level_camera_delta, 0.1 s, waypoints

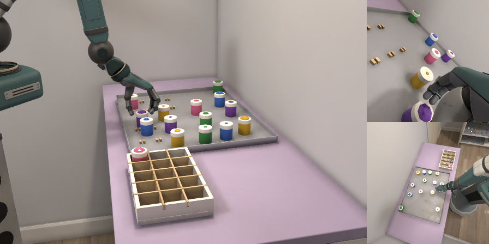R -146 445 1240, 0 100 0, 95 0 32, 47, tips 15 16 124, 21 78 125, 4 78 125. Base. Camera 504, -1 37 93, 100 2 0

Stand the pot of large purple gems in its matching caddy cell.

R500507500500502500490t500505500i500494500m500494500 B500500500
